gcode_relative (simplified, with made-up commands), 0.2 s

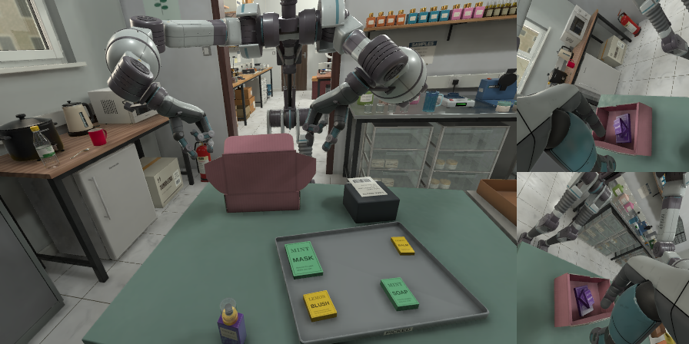R 743 -269 221, 26 33 -91, -79 61 0, 20, tips 21 30 153, 22 86 155, 9 54 92. L 716 75 224, 30 -29 -91, 69 72 -1, 20, tips 21 -30 154, 23 -86 155, 9 -55 93. Base. Camera 1409 -10 479, -89 -12 -45, -10 99 -7

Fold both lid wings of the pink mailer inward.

T1 G91 G1 X2.7 Y5.3 Z-14.4 A0.0 B-0.9 C0.0 S20.1
T2 G91 G1 X3.7 Y-5.0 Z-14.0 A0.0 B-0.7 C0.0 S20.2
